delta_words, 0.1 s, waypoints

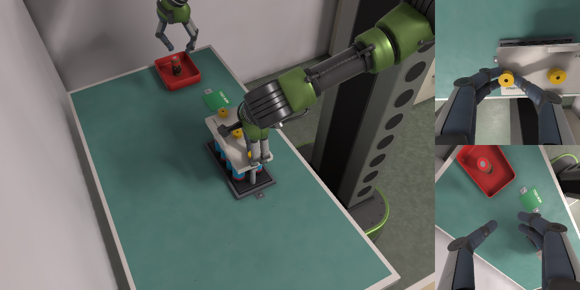R -149 656 932, 0 100 0, 99 0 -12, 34, tips 0 -26 145, 12 25 147, -12 25 147. L 44 724 579, 0 100 -1, -30 1 96, 17, tips 0 17 145, 12 -17 146, -12 -17 146. Base. Camera 1557, -4 76 64, 100 6 0

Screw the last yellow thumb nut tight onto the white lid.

R right 0 tipaway 0 close 1t500500500i500500500m500500500 L up 1 tipaway 1 cw 41 tipright 1 close 14t500491497i500507497m500506498 B500500500
